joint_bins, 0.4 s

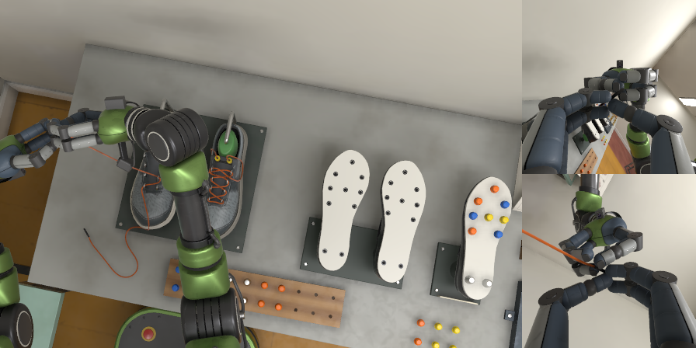R joints -19 44 83 44 -89 -88, 622 192 492, -25 97 -6, -58 -10 81, 0, tips 0 -4 128, 12 5 131, -12 5 130. L joints 19 20 92 130 -94 66, 618 177 468, 49 -86 12, -63 -25 74, 0, tips 0 7 129, 12 -6 131, -12 -6 131. Torso joints 674. Base. Camera 489 -206 1452, 13 4 -99, 19 -98 -1

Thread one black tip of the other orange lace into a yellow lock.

128 128 128 128 128 128 0 128 128 128 128 128 128 128 128 128 128 128 128 128 128 128 0 128 126 127 128 129 128 128 130 128 128 128 128 128
